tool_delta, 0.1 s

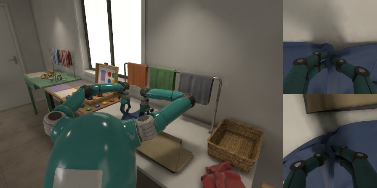R 24 614 1010, 0 100 1, -67 1 -74, 0, tips 0 -8 142, 12 8 144, -12 10 145. L -132 615 1149, -1 100 1, 67 0 74, 0, tips 0 8 142, 12 -7 144, -12 -8 144. Base. Camera 695, 0 36 93, 100 0 0

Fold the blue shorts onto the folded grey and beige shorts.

R500501519500500500499t500522486i500482491m500480490 L500500518t500478487i500520490m500520490
